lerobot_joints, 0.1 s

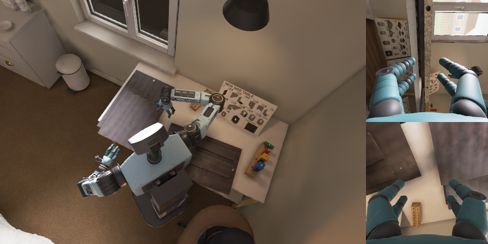R joints 58 71 -70 123 -104 87 -147, 390 -269 984, 0 0 -100, 96 30 0, 85, tips 19 -50 131, 19 50 131, -19 50 131, -19 -51 131. L joints 24 34 -95 46 -144 -68 11, 398 140 776, 53 -84 0, 0 0 100, 45, tips 19 31 131, 19 -30 131, -19 -31 131, -19 30 131. Torso joints 793. Base. Camera -223 123 2448, 30 -28 -91, -54 -84 8
{"right_j1.pos": 58.2, "right_j2.pos": 70.7, "right_j3.pos": -70.0, "right_j4.pos": 122.6, "right_j5.pos": -104.1, "right_j6.pos": 86.6, "right_j7.pos": -146.7, "right_grip.pos": 76, "right_thumb_x.pos": 18.9, "right_thumb_y.pos": -50.5, "right_thumb_z.pos": 130.6, "right_index_x.pos": 18.6, "right_index_y.pos": 50.2, "right_index_z.pos": 131.3, "right_middle_x.pos": -18.6, "right_middle_y.pos": 50.2, "right_middle_z.pos": 131.1, "right_ring_x.pos": -18.6, "right_ring_y.pos": -50.6, "right_ring_z.pos": 131.1, "left_j1.pos": 24.4, "left_j2.pos": 33.5, "left_j3.pos": -94.6, "left_j4.pos": 46.0, "left_j5.pos": -143.6, "left_j6.pos": -68.4, "left_j7.pos": 11.3, "left_grip.pos": 40, "left_thumb_x.pos": 18.7, "left_thumb_y.pos": 30.7, "left_thumb_z.pos": 131.1, "left_index_x.pos": 18.6, "left_index_y.pos": -30.0, "left_index_z.pos": 131.3, "left_middle_x.pos": -18.6, "left_middle_y.pos": -30.6, "left_middle_z.pos": 131.5, "left_ring_x.pos": -18.6, "left_ring_y.pos": 30.2, "left_ring_z.pos": 131.5, "t1.pos": 793.4, "forward.pos": 0.0, "left.pos": 0.0, "turn_left.pos": 0.0}

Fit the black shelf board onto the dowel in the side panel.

{"right_j1.pos": 58.2, "right_j2.pos": 70.7, "right_j3.pos": -70.0, "right_j4.pos": 122.6, "right_j5.pos": -104.1, "right_j6.pos": 86.6, "right_j7.pos": -146.7, "right_grip.pos": 75, "right_thumb_x.pos": 18.9, "right_thumb_y.pos": -50.3, "right_thumb_z.pos": 130.6, "right_index_x.pos": 18.6, "right_index_y.pos": 50.5, "right_index_z.pos": 131.3, "right_middle_x.pos": -18.6, "right_middle_y.pos": 49.9, "right_middle_z.pos": 131.2, "right_ring_x.pos": -18.6, "right_ring_y.pos": -50.8, "right_ring_z.pos": 131.1, "left_j1.pos": 24.9, "left_j2.pos": 32.6, "left_j3.pos": -94.5, "left_j4.pos": 45.8, "left_j5.pos": -143.5, "left_j6.pos": -67.4, "left_j7.pos": 11.4, "left_grip.pos": 34, "left_thumb_x.pos": 18.7, "left_thumb_y.pos": 25.7, "left_thumb_z.pos": 131.1, "left_index_x.pos": 18.6, "left_index_y.pos": -25.0, "left_index_z.pos": 131.3, "left_middle_x.pos": -18.6, "left_middle_y.pos": -24.6, "left_middle_z.pos": 131.4, "left_ring_x.pos": -18.6, "left_ring_y.pos": 24.2, "left_ring_z.pos": 131.5, "t1.pos": 793.4, "forward.pos": 0.0, "left.pos": 0.0, "turn_left.pos": 0.0}
